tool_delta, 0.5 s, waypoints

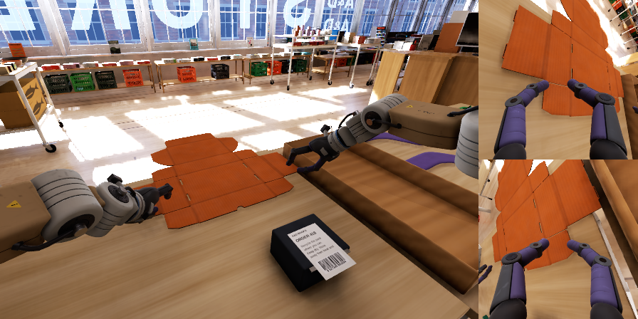R 181 395 634, -56 73 39, 81 58 6, 29, tips 0 -23 146, 0 22 146. L -207 406 468, 6 62 78, 67 -60 43, 30, tips 0 23 146, 0 -23 147. Base. Head -28 30. Camera 466, 0 51 86, 100 0 0

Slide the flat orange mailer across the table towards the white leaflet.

R519499526499501500501i500500500 L499500499500500500500t500501500i500500499 B500500500
